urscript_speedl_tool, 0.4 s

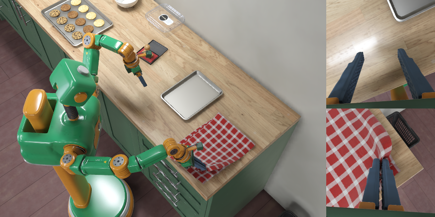R 134 1460 683, 58 82 2, 3 1 -100, 3. L -130 1405 1113, 23 97 9, 34 1 -94, 60. Camera 2439, -2 83 56, 100 2 0

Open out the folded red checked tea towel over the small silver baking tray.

speedl(in_tool([0.005, -0.014, -0.020, 0.01, 0.01, 0.01]), a=5) # right
rq_move(240) # right
speedl(in_tool([0.000, 0.000, 0.000, 0.00, 0.00, 0.00]), a=5) # left
rq_move(64) # left
